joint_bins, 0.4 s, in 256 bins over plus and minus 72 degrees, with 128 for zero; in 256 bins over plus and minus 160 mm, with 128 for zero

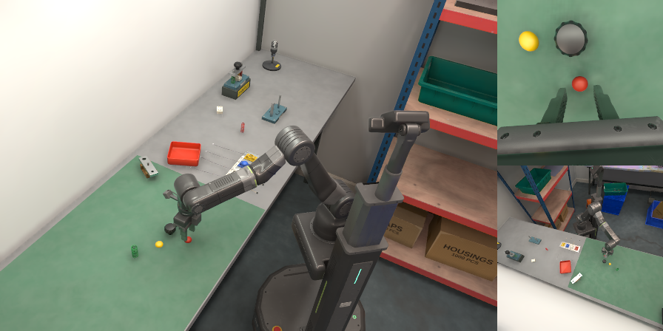R joints -103 44 59 0 76 52, -11 606 42, 0 1 -100, 77 -63 0, 40. Torso joints 397. Base. Camera -987 703 1228, 72 -22 -66, -22 -97 8

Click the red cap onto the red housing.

128 129 129 128 126 128 92 128 128 128 128
